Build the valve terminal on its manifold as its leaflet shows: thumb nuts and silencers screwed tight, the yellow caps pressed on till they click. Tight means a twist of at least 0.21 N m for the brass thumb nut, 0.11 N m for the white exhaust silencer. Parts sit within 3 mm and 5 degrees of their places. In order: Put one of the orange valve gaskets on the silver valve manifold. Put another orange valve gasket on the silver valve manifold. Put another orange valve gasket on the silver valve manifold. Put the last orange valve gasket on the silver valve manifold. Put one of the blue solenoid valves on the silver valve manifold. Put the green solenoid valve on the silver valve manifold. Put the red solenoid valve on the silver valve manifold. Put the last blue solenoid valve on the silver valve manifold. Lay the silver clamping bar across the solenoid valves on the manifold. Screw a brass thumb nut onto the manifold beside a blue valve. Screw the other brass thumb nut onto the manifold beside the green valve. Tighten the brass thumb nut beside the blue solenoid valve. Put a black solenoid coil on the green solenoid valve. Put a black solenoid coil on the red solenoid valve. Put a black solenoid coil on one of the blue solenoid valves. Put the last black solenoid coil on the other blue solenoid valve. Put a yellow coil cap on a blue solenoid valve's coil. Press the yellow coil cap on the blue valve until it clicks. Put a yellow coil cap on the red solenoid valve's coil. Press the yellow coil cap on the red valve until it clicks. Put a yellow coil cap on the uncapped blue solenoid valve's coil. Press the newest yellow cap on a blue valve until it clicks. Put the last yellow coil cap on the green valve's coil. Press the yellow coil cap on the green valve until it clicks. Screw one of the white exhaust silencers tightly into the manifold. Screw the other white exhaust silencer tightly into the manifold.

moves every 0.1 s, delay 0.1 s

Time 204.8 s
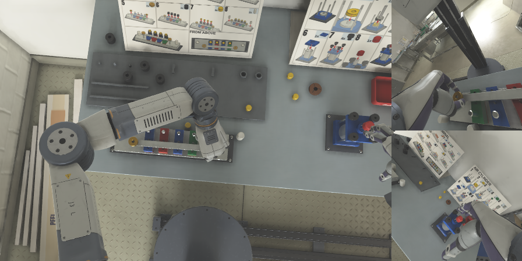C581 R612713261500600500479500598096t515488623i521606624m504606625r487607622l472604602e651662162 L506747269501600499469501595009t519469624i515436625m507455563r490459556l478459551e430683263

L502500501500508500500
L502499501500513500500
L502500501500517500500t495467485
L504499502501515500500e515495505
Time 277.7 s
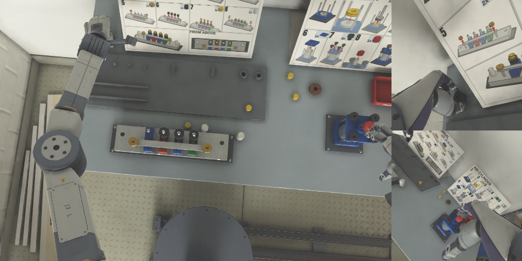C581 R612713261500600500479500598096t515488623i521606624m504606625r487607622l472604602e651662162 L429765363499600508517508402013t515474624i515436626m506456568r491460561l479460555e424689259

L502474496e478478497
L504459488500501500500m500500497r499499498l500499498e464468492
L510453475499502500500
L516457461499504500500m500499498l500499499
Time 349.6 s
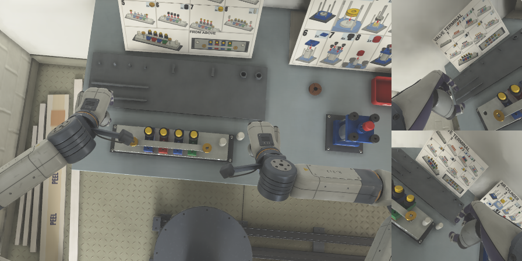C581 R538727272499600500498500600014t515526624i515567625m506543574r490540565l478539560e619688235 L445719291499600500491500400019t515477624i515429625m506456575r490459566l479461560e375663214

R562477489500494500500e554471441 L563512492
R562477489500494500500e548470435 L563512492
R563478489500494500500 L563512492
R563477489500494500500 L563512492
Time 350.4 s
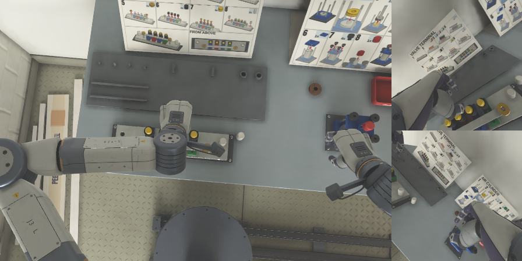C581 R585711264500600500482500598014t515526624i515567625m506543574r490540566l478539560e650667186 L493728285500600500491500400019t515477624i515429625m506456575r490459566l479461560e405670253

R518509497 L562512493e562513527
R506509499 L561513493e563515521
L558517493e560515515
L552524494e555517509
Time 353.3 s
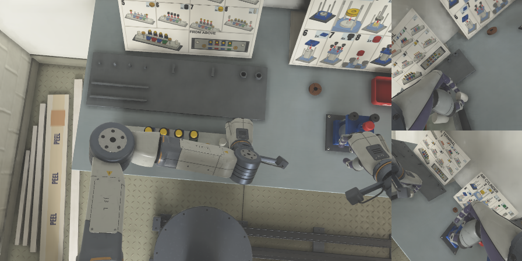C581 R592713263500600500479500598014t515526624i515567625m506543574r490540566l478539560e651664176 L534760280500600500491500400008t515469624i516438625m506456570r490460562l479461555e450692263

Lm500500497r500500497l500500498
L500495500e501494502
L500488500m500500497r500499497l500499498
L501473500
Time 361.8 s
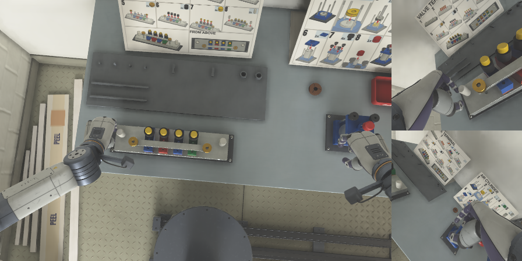C581 R592713263500600500479500598014t515526624i515567625m506543574r490540566l478539560e651664176 L438753280500600500491500400010t513470624i515434626m507457574r490460566l479461560e374670210

L525500495
L522500508i501509499
L512500521i502512498
L496499523
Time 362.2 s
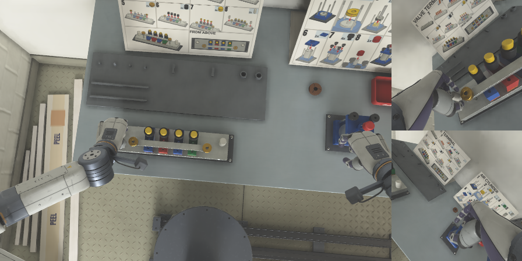C581 R592713263500600500479500598014t515526624i515567625m506543574r490540566l478539560e651664176 L446753281500600500491500400012t515472624i515433626m507457574r490460566l479461560e376673215

L483500513i500501500
L476500507i499498501
L475501505
L478501493
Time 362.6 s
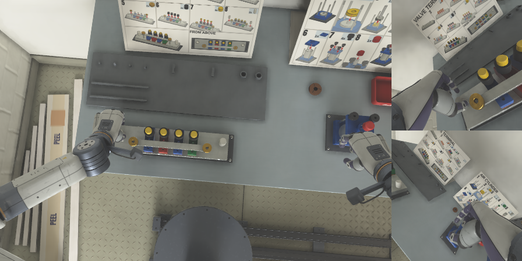C581 R592713263500600500479500598014t515526624i515567625m506543574r490540566l478539560e651664176 L442752285501600499490500400017t524478625i515435626m507457574r490460566l479461560e376673216

L485501480t490490498
L503501478t496494499
L516500487t499499500
L524499493t501501500e506504515
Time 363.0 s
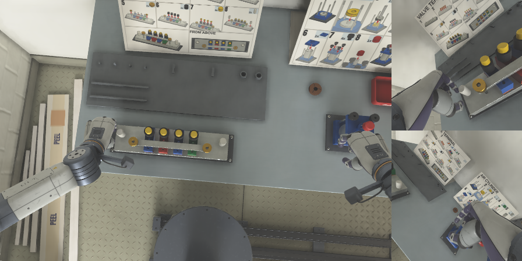C581 R592713263500600500479500598014t515526624i515567625m506543574r490540566l478539560e651664176 L438753279500600500491500400011t514471624i515434626m507457574r490460566l479461560e374671209

L525500495
L521501507i502509498
L512501521i502512497
L496499523i501506498
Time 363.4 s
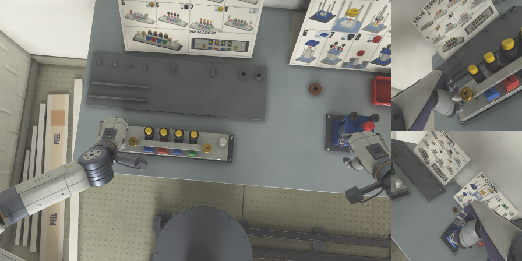C581 R592713263500600500479500598014t515526624i515567625m506543574r490540566l478539560e651664176 L446753281500600500491500400012t515472624i515434626m507457574r490460566l479461560e376673215

L484500513i499500500
L476500507
L475501506i500498501
L482501499t491495500
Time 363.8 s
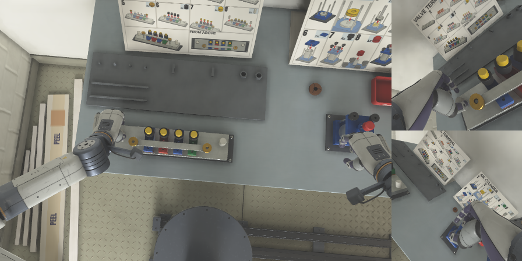C581 R592713263500600500479500598014t515526624i515567625m506543574r490540566l478539560e651664176 L442752285501600500490500400018t525479625i515435625m507457574r490460566l479461560e376673216

L492502490t490489499
L506501488t494490498
L511500492t498497499
L511499497t501501500
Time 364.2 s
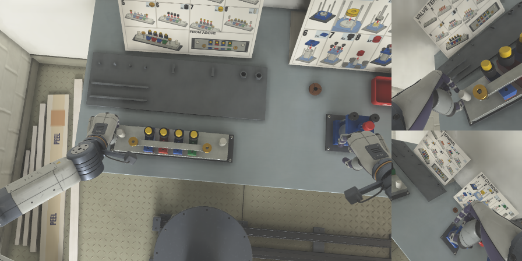C581 R592713263500600500479500598014t515526624i515567625m506543574r490540566l478539560e651664176 L439753283500600500491500400009t513470624i516434625m507457574r490460566l479461560e375672212

hold
hold
hold
hold
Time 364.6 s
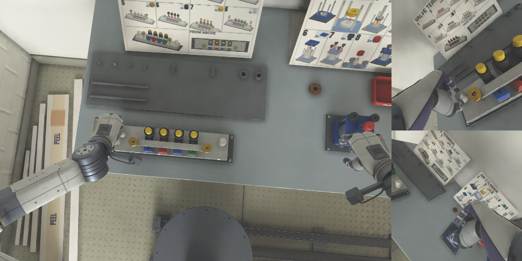C581 R592713263500600500479500598014t515526624i515567625m506543574r490540566l478539560e651664176 L442753282500600500491500400011t515472624i516434625m507457574r490460566l479461560e375672214

L494500500
L488500500
L486501495
L490501489
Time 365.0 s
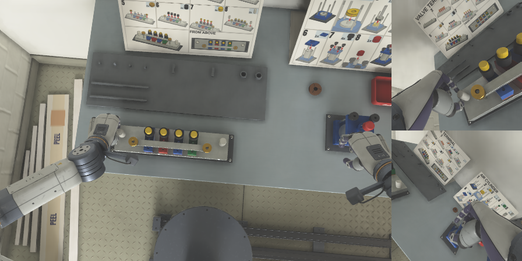C581 R592713263500600500479500598014t515526624i515567625m506543574r490540566l478539560e651664176 L439753282500600500491500400011t515472624i516434625m507457574r490460566l479461560e375672212

L503500490
L515500494
L523500496
L526500495
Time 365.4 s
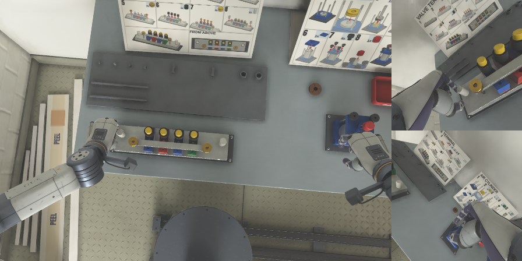C581 R592713263500600500479500598014t515526624i515567625m506543574r490540566l478539560e651664176 L439753279500600500492500400013t515472624i514430626m507457574r490460566l479461560e374671210

L522500507i501508499e509504521
L513500521i501511498
L496499523
L484501513i500501500
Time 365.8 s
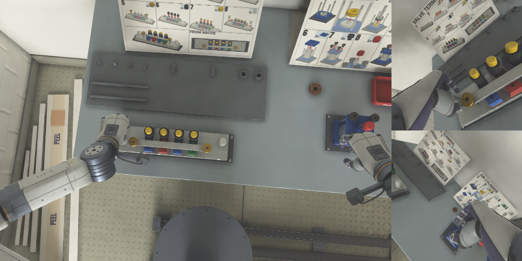C581 R592713263500600500479500598014t515526624i515567625m506543574r490540566l478539560e651664176 L446753284500600500491500400011t515472624i515435625m507457574r490460566l479461560e377673218

L476500507i500499501
L475500505t495498500
L477501493i500499500
L484501480t490492499
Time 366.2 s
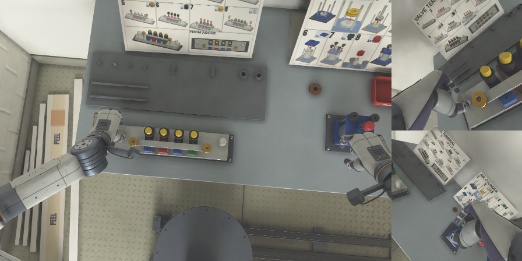C581 R593713262499600500479499598014t515526624i515567625m506543574r490540566l478539560e651664176 L440753285500600500491500400020t522480626i515435626m507457574r490460566l479461560e376672215

L502502478t494493498
L516500487t499498499
L524499493
L526499495t501501501
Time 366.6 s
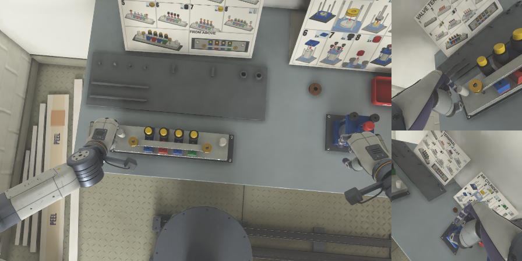C581 R592713263500600500479500598014t515526624i515567625m506543574r490540566l478539560e651664176 L439753279500600500492500400012t514471624i514430626m507457574r490460566l479461560e374671211

L521501508i501509499
L511500522t501501500i502512498
L496500523i501505499
L484500513i500501500
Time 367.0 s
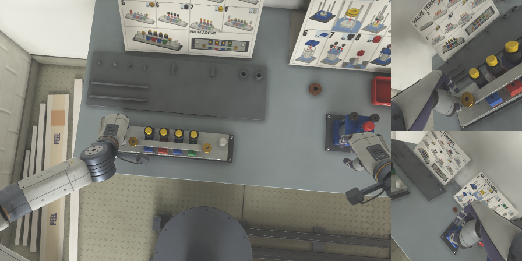C581 R592713263500600500479500598014t515526624i515567625m506543574r490540566l478539560e651664176 L446753284500600500491500400010t515472625i515436625m507457574r490460566l479461560e377674217

L477501506i500498501
L475500505t495498500
L477501492i500499500
L484502479t487491499
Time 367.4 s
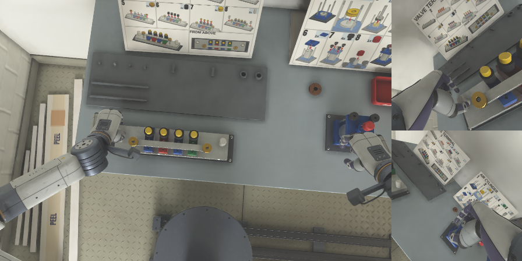C581 R593713263499600500479499598014t515526624i515567625m506543574r490540566l478539560e652664176 L440753285500600500491500400020t523481626i516435626m507457574r490460566l479461560e376673215

L502502478t493492498
L516500487t499498499e502500506
L524499493t502500500
L526499495
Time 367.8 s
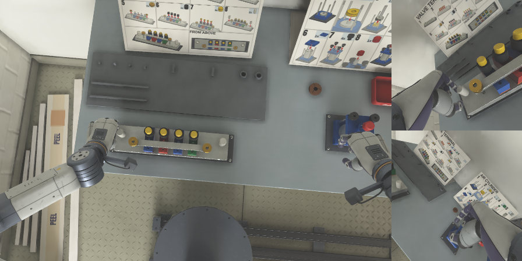C581 R592713263500600500479500598014t515526624i515567625m506543574r490540566l478539560e651664176 L439753279500600500492500400012t513471624i514430626m507457574r490460566l479461560e374671211

L522500508i502508499
L511500522i502512498
L496500523i500505499
L484501512i499501500
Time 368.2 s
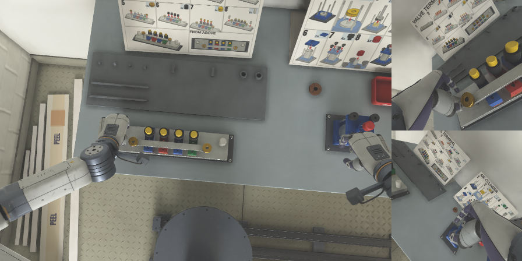C581 R592713263500600500479500598014t515526624i515567625m506543574r490540566l478539560e651664176 L446753284500600500491500400010t515472624i516436625m507457574r490460566l479461560e377673218

L477501506i499498501
L475500506
L481501499t491498500i500499500
L488502490t485496499
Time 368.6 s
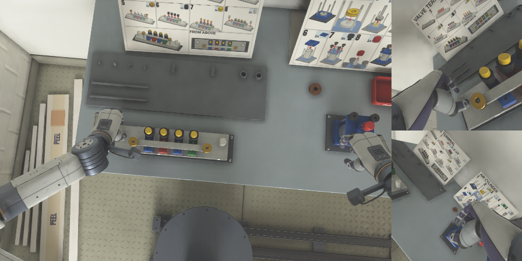C581 R593713263499600500479499598014t515526624i515567625m506543574r490540566l478539560e651664176 L442753286501600500490500400015t530475625i515434626m507457574r490460566l479461560e376672216

L497502489t481495499
L507501493t485493498
Lt497499500
L506499499t502501500
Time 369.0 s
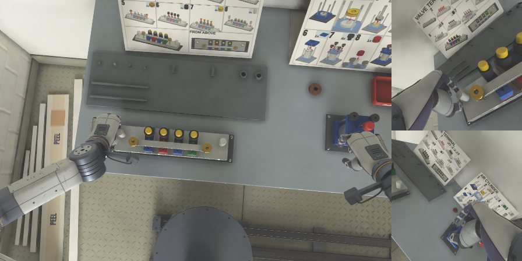C581 R591713263500600500479500598014t515526624i515567625m506543574r490540566l478539560e651664176 L441754282501600500491500400010t510471624i515434625m507457574r490460566l479461560e375672214

Lt505501501
hold
hold
hold
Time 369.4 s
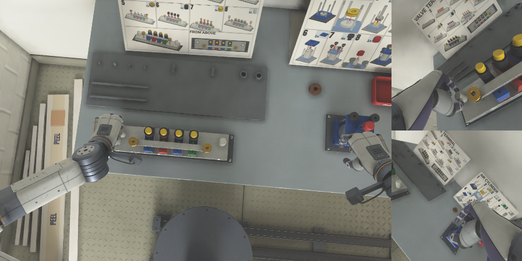C581 R592713263500600500479500598014t515526624i515567625m506543574r490540566l478539560e651664176 L442753282500600500491500400011t515472625i515434625m507457574r490460566l479461560e376672214

L500500500
L499500500
hold
hold
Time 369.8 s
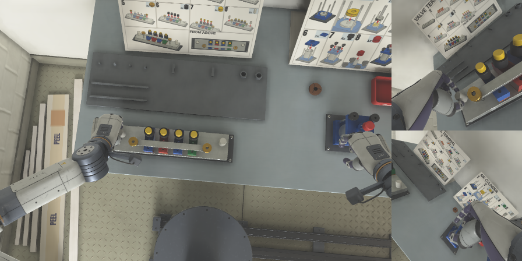C581 R592713263500600500479500598014t515526624i515567625m506543574r490540566l478539560e651664176 L442753282500600500491500400011t515472625i515434625m507457574r490460566l479461560e375672214

hold
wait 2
Lt500494500i500505500
hold
Lt500494500i500505500
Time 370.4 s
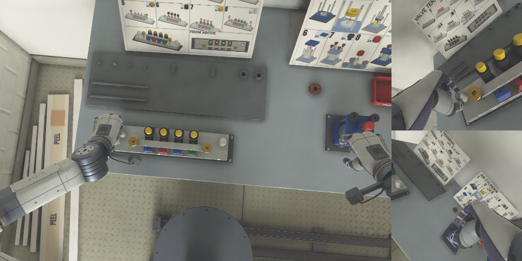C581 R592713263500600500479500598014t515526624i515567625m506543574r490540566l478539560e651664176 L441753282500600500491500400010t515471625i515435626m507457574r490460566l479461560e375672214

Lt501492498i501508498
Lt503478492i504521492m500500498r500500498l500500498
Lt504466483i506533483m500500497r500500497
L500500500500504500500t505463481i507535481m500500497l501500497
L501499500500510500500t505462481i507536481m500500497r500500497l501500497
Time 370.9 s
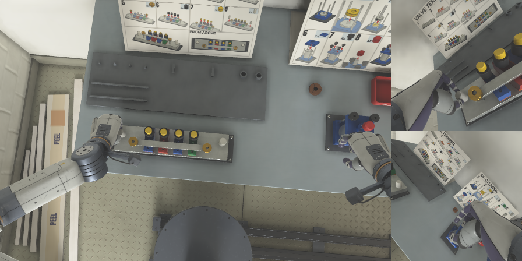C581 R592713263500600500479500598014t515526624i515567625m506543574r490540566l478539560e651664176 L441753282500600500491500400005t515468624i516438625m507457572r490460564l479461558e375672214

L501498500500515500500m500500497r500500497
L501498500500517500500m500500497r500500497l500500498
L501499499500518500500t503463482m500500497r500500497l500500498
L502499499500518500500
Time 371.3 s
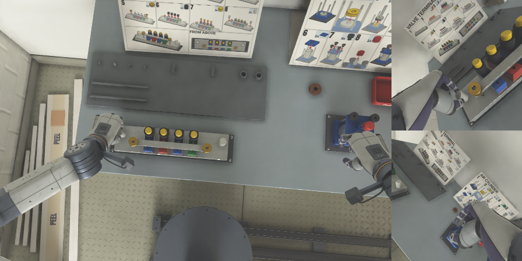C581 R592713263500600500479500598014t515526624i515567625m506543574r490540566l478539560e651664176 L441753282500600500472500404005t518467624i515438625m507457568r490460561l479461555e375671212

L502499499500516500500m500500497r500499497l500499498
L502499499500512499500
L502499499500508499500t499463482m500500497l500499498
L503499498500507499500
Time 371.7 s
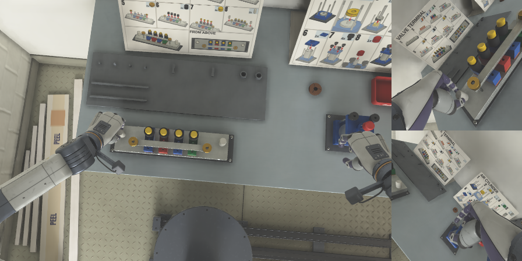C581 R592713263500600500479500598014t515526624i515567625m506543574r490540566l478539560e651664176 L441753282500600500455500411005t520467624i515438625m507456565r490460558l479460553e374670211

L503499498500507500500m500499498r500499499l500499499
L503499498500507500500
L501499499500499500500
Lt497464482r499499499l500499499
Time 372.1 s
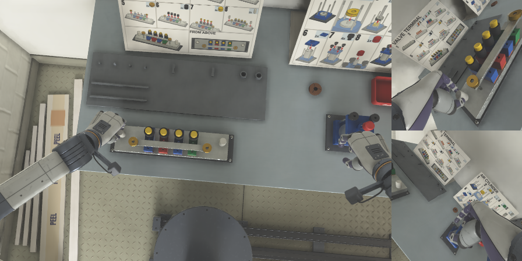C581 R592713263500600500479500598014t515526624i515567625m506543574r490540566l478539560e651664176 L441753283500600501448500414005t520467624i515438625m507456563r490459557l478459552e374669210

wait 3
Lt498472488i505529487r500499500
Lt499490497i502510497
Lt500501500i500499500r500501500
Lt500503500i499497500r500501500
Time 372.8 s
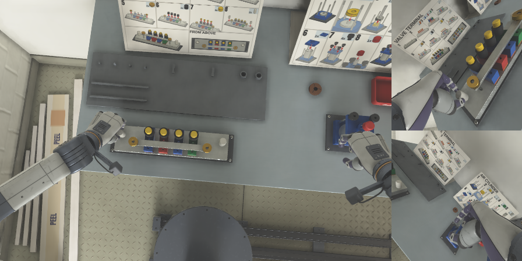C581 R592713263500600500479500598014t515526624i515567625m506543574r490540566l478539560e651664176 L441753282500600501452500412006t519467625i516437626m507455563r490458556l478458551e374670210

L501499500t500505500i500496500
L500499500t498506500i500496500m500499503r500500503l500502503
Lt497504500m500501504r500501504l500501503
Lt497501500i500500499m499500506r500501507l501502506
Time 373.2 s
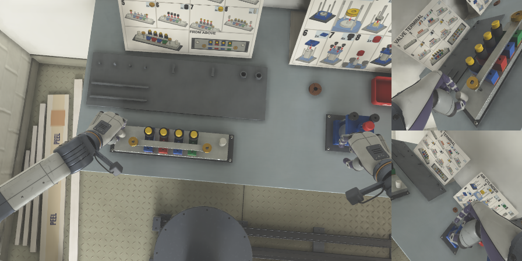C581 R592713263500600500479500598014t515526624i515567625m506543574r490540566l478539560e651664176 L441753282500600500451500413014t518473625i515432626m507455564r490459558l478459552e374670210

Li500502500m499500505l501500504
L500500500t499499500i500502500m499499504r500500504l500500503
L501500500m500500502r500500502l500500502
L501500499499500500500t499500500m500500502r500500502
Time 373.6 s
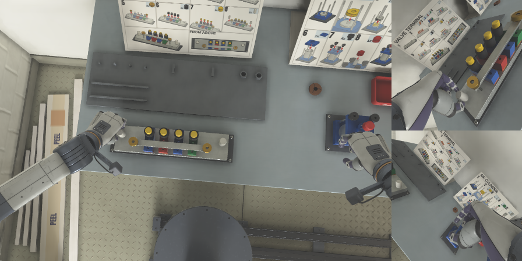C581 R592713263500600500479500598014t515526624i515567625m506543574r490540566l478539560e651664176 L441753282500600500451500413014t516473625i515433626m506455570r490460564l478460557e374670210

L501500499m500500502r500500502
Lm500500502l500500501
Lm500500502
Ll500501501
Lt500494500i500506500m500501502l501501501
hold
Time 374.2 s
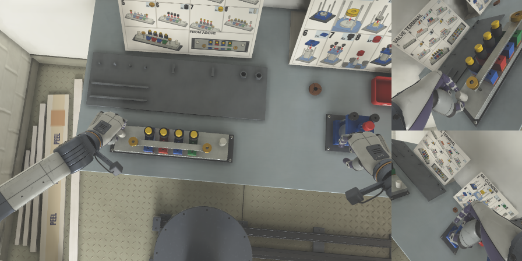C581 R592713263500600500479500598014t515526624i515567625m506543574r490540566l478539560e651664176 L441753282500600500451500413014t515473625i515433626m506456573r490460566l478460559e374670210

Li500504500
Lt500499499
Lt501486495i503517494m500500498r500500499l500500499
Lt503472489i506530487m500500497r500500497l500500497
L500501500500501500500t505464483i508539480m500500497
L500500499500506500500i508537481m500500497r500500497l501500497
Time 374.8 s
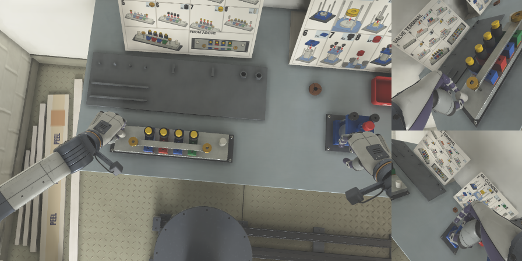C581 R592713263500600500479500598014t515526624i515567625m506543574r490540566l478539560e651664176 L441753282500600500451500413006t515468624i515437626m506457573r490460565l479461559e374670211

L500500499500513500500t504465483m500500497r500500497l501499498
L500500499500517500500m500500497l501499498
L501500499500518500500m500500497r500500497l500500498
L501500499500518500500m500500497l500500498
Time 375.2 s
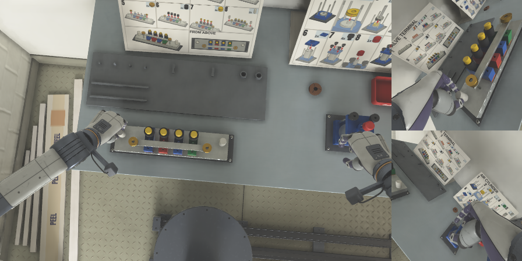C581 R592713263500600500479500598014t515526624i515567625m506543574r490540566l478539560e651664176 L441753282500600500440500420005t517467624i515437626m506456569r490460561l479460555e374669211

L501500499500519500500m500500497r500499497l500500498
L501500498500519500500
L502500498500518500500t498466484m500500497r500499498l500499498
L502500497499514500500
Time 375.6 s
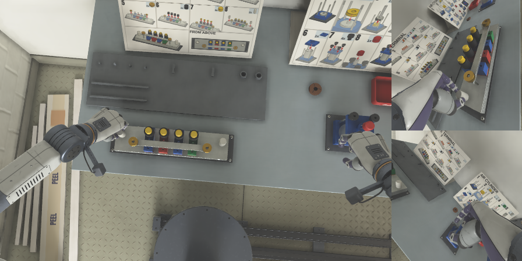C581 R592713263500600500479500598014t515526624i515567625m506543574r490540566l478539560e651664176 L441753283500600501423500436004t521466624i515437626m507456566r490459558l479460553e374669212

L502500497499510500500t495467484m500499498r500499498
L500499499500499500500
hold
L501499499t494467484i508537480m500499499r499499499l500499499
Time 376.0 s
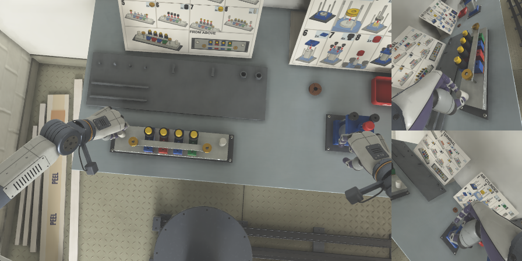C581 R592713263500600500479500598014t515526624i515567625m506543574r490540566l478539560e651664176 L441753283500600501416500445004t522466624i515437626m507456563r490458557l478459551e375669213

L501500499500500500500
hold
Lt495475489i505530487
L501499499t498491497i502511497
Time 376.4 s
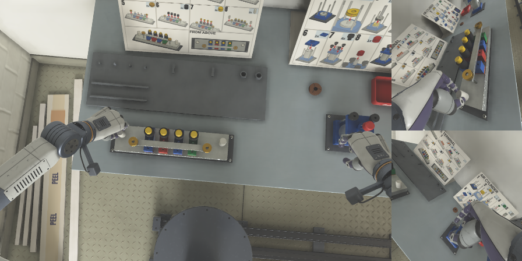C581 R592713263500600500479500598014t515526624i515567625m506543574r490540566l478539560e651664176 L441753283500600501418500443005t522466624i516437626m507455562r490458556l478458551e375669213

Lt500501500i500499500
L501499499t500503500i499497500
Lt500504500i500496500
L500499500
hold
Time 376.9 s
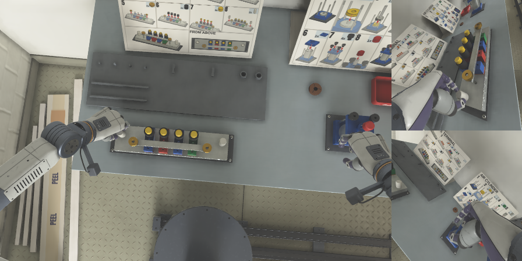C581 R592713263500600500479500598014t515526624i515567625m506543574r490540566l478539560e651664176 L441753283500600501418500443011t522470624i515433626m507455562r490458556l478458551e375669213

Lt498502500i500500499m500501504r500501502l501502502
Lt496502500m500502507r500502506l500501503
Lt495502501i500501500m500501508r500501505l501502506
L501500499t496501500m500500504r500501503l500501503
L502501498499500500500t497501500i500501500m500499504r500500502l501502503
